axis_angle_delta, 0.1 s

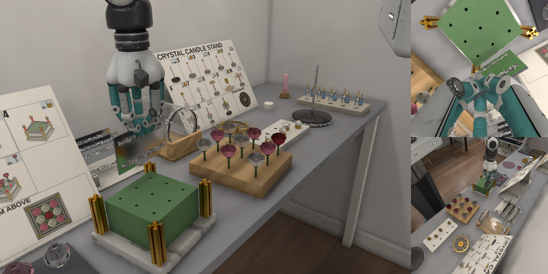R 563 158 201, 0 0 -100, 97 -23 0, 7, tips 0 -8 146, 12 -3 148, 8 12 147, -7 12 147, -11 -3 148. Base. Camera 214 624 431, 38 -83 -41, -91 -40 -3

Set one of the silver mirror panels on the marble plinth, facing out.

position: -5.9 3.3 -0.1; rotation: -0.06 0.02 1.00 1.7; gripper: 0.0; thumb: 0.0 0.4 -0.2; index: -0.5 0.4 -0.4; middle: -0.3 -0.6 -0.3; ring: 0.3 -0.6 -0.3; little: 0.6 0.4 -0.4
